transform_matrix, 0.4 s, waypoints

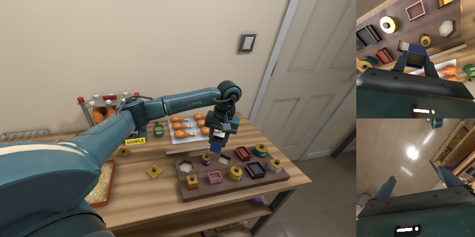R 330 -399 330, 0 0 -100, 0 100 0, 110. L 523 151 136, -1 0 -100, -18 98 0, 41. Base. Head 34 34. Camera 102 50 524, 68 46 -57, 56 -83 0
right matrix: -1.000 0.001 0.000 0.330 0.001 1.000 0.000 -0.399 0.000 0.000 -1.000 0.330; gripper: 0.110
left matrix: -0.984 -0.176 -0.014 0.523 -0.176 0.984 0.002 0.151 0.014 0.005 -1.000 0.136; gripper: 0.041
base: 0.000 0.000 0.000
head: 0.599 0.602

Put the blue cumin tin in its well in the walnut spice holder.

right matrix: -1.000 0.001 0.000 0.330 0.001 1.000 0.001 -0.399 0.000 0.001 -1.000 0.331
left matrix: -1.000 -0.015 -0.005 0.552 -0.015 1.000 -0.007 0.110 0.005 -0.007 -1.000 0.105; gripper: 0.031
